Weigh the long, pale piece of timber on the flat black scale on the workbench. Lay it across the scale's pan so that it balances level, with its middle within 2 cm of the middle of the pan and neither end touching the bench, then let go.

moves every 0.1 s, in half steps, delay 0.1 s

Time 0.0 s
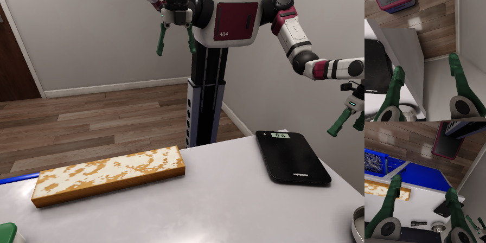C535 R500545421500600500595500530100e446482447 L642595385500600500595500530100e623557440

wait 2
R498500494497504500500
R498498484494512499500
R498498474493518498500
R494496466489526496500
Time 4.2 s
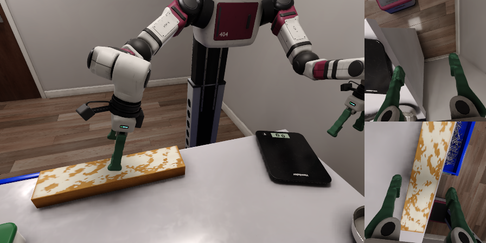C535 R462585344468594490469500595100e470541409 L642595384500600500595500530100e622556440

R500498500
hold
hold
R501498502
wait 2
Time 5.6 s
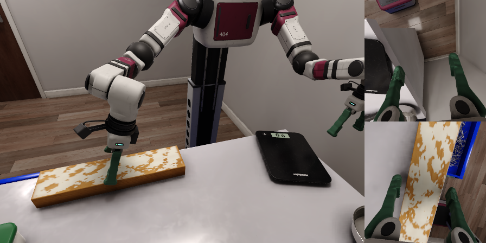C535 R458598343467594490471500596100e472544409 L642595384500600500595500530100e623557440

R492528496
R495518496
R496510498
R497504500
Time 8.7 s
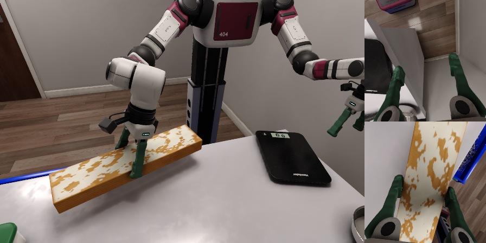C535 R476589341472594479439500579093e474548410 L642595384500600500595500530100e623556440

R575478503500462500500
R576480504502464499500
R576482504502464499500
R578484503500464500500
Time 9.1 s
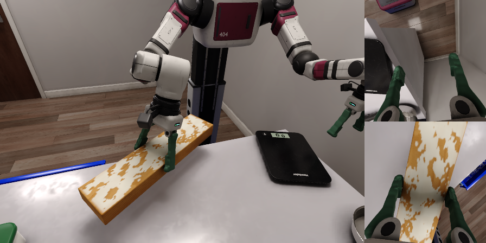C535 R490586341479594473421500561093e478550409 L642595384500600500595500530100e622556440

R576486504500464500500
R575488506502462499500
R575488508500462497500
R574488511499464498500
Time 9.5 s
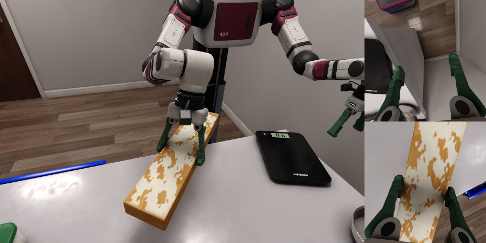C535 R507584341487594468406499535093e485553408 L642595384500600500595500530100e622556440

R574490511500464500500
R574492511502464499500
R575492513502464499500
R575492513502464499500
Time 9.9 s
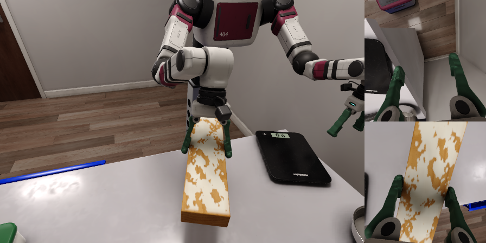C535 R526583343499594466400500503093e495556407 L642595384500600500595500530100e622556440

R574494514500464500500
R573496517500464500500
R573496517500464500500
R573496517502464499500
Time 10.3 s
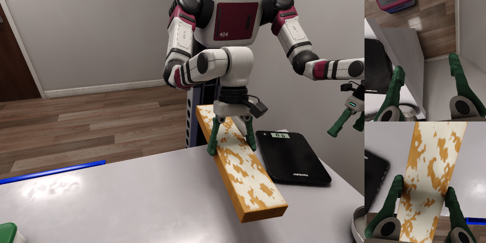C535 R540583346507594466402500478093e502557407 L642595384500600500595500530100e622557440

R573498520500464497500
R571498521499464498500
R571500521500464500500
R573502522500464500500
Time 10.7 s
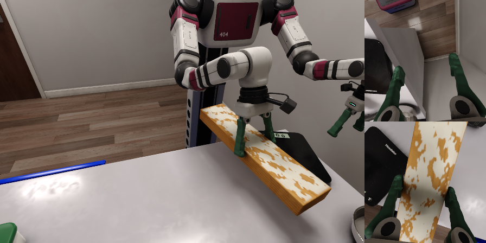C535 R559584350518594471415500448093e514557407 L642595384500600500595500530100e622557440

R573502522500464500500
R571504524500464500500
R569506525500464500500
R569508525500464500500
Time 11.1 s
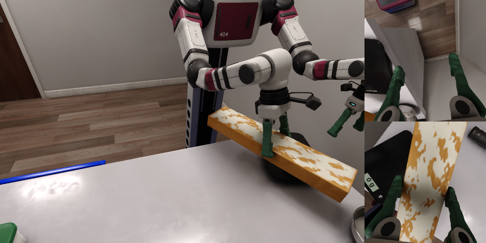C535 R573585354525594476431500428093e521556408 L642595384500600500595500530100e622557440

R568512526500464500500
R562514525499468498500
R555516523499472498500
R545520519500476500500
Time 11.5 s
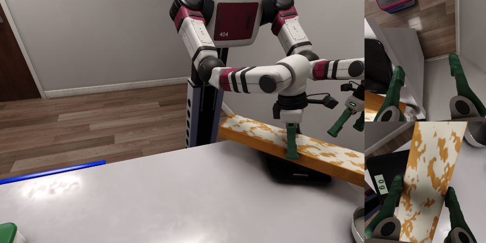C535 R588589359531594484453500412093e530554409 L642595384500600500595500530100e622557440

R532524516500482500500
R517520509500490500500
R506514505
R500504503
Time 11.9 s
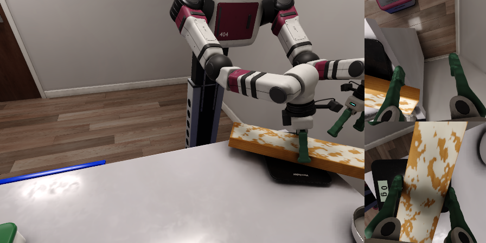C535 R596596362533594489467500406093e535552410 L642595384500600500595500530100e622557440

L500498503
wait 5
R500494503
hold
hold
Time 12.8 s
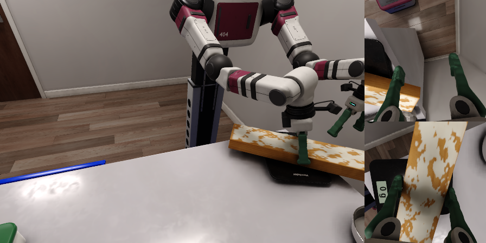C535 R596596362533594488467500406093e535552410 L642595384500600500595500530100e623557440

R500496503501498502500
R501502504
R501504504
R501504504
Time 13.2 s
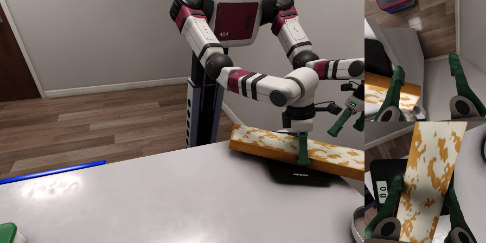C535 R597597362532594489467501405093e535551410 L643595384500600500595500530100e623557440

R502504503
R501506504
R500504503
R498502501
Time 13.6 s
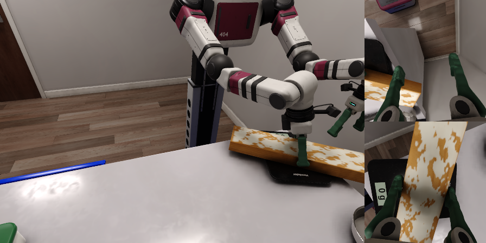C535 R597599363532594489467500405093e536552411 L643595384500600500595500530100e623557440

R498500501
hold
hold
R500502503500500500510
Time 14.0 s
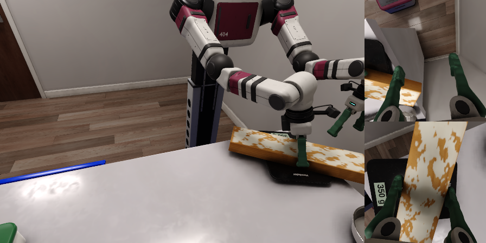C535 R597600363532594489467501405093e536552411 L642595385500600500595500530100e623557440

hold
hold
hold
R500500500
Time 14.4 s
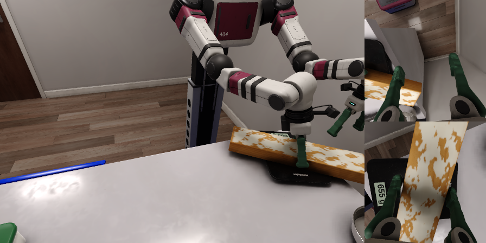C535 R597600363532594489467501405100e536552411 L642595385500600500595500530100e623557440

hold
R499496498
R500482500
R500464500
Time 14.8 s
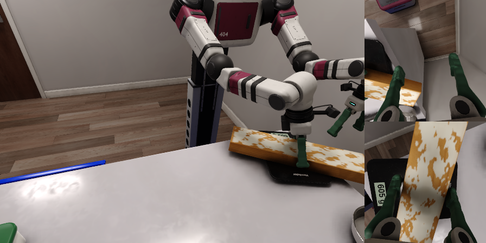C535 R597598363532594489467501405100e536552411 L642595385500600500595500530100e623557440

R498442501
R498424501
R500420500
R500428500
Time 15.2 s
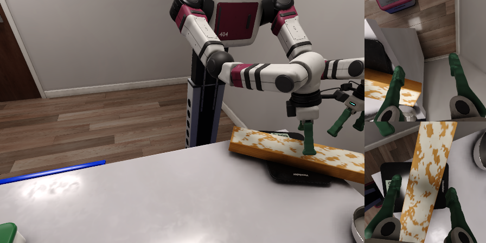C535 R597585363533594489467500406100e536549409 L642595385500600500595500530100e623557440

R500448500
R500468500
R500484500
hold
